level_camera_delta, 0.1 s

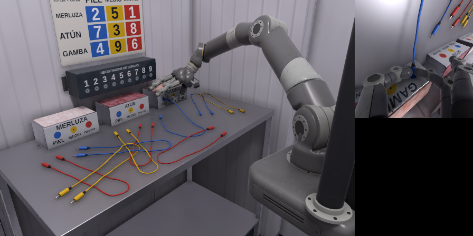R -57 427 1261, -64 75 -18, -56 -62 -55, 4, tips 0 -15 159, 30 96 176, 0 12 160, -30 95 176. Base. Camera 475, -1 39 92, 100 2 0

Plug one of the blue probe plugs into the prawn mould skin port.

R493500506500500500496t500517488i500500500m500476483r500500500 B500500500
